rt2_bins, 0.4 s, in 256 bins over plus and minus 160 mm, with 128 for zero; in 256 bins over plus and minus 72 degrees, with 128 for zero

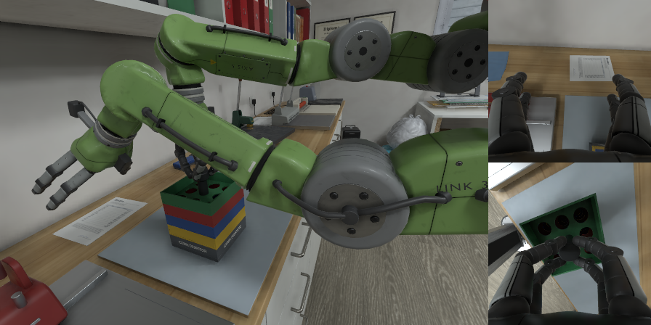R 530 222 186, 1 0 -100, 100 -4 1, 7, tips 19 -11 144, 18 12 145, -18 13 145, -18 -14 144. L 655 407 209, 73 26 -64, 34 -94 0, 126, tips 18 74 147, 18 -74 147, -18 -74 147, -18 74 147. Base. Camera 123 484 389, 66 -65 -37, -72 -69 -7

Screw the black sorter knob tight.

0 127 128 125 128 128 109 255 128 128 128 128 128 128 128 128 128 128 128 128 128 128 128 128 128 128 0 128 128 128 128 128 128 128 128 128 128 128 128 128 128 128
